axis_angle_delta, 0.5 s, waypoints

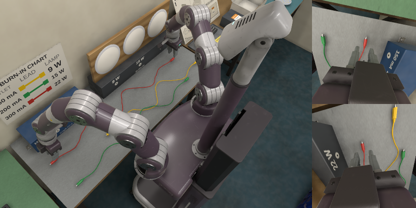R 427 -429 78, -1 -18 -98, -100 1 1, 30. L 424 415 77, 0 17 -98, 100 -2 0, 30. Base. Camera -132 469 1118, 32 -45 -84, -76 -65 6

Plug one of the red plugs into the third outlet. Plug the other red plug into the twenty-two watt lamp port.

right position: 0.3 -0.9 -6.5; rotation: -0.09 -0.40 0.91 0.9
left position: 0.4 1.0 -6.3; rotation: 0.03 -0.06 1.00 0.5
base: 0.0 0.0 0.0
